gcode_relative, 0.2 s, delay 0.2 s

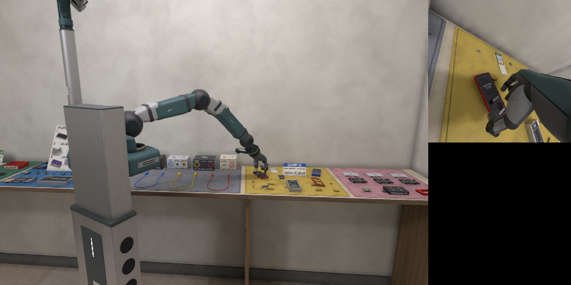R 711 -302 877, -4 -13 -99, 96 -26 -1, 36, tips 15 12 112, 16 82 113, 6 43 74. Base. Camera -696 -947 1405, 80 55 -22, 56 -83 -1

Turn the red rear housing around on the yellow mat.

G91 G1 X0.3 Y0.2 Z-6.8 A0.1 B0.1 C0.1 S36.0
